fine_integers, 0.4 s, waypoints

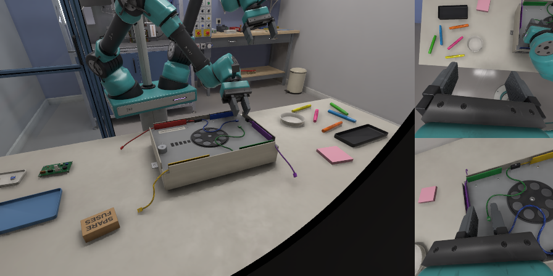R 740 93 124, 81 -24 -54, -28 -96 0, 28. L 555 326 317, 61 -2 -79, -25 -95 -17, 94. Camera 1254 -341 422, -74 43 -52, 51 86 -1
74049,9349,12436,26177,-3790,14329,2785,55492,32609,31713,-28695,4464,-9766,9400

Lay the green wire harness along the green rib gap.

77458,8302,8068,26172,-3777,14359,2786,55491,32591,31707,-28698,4466,-9765,9400
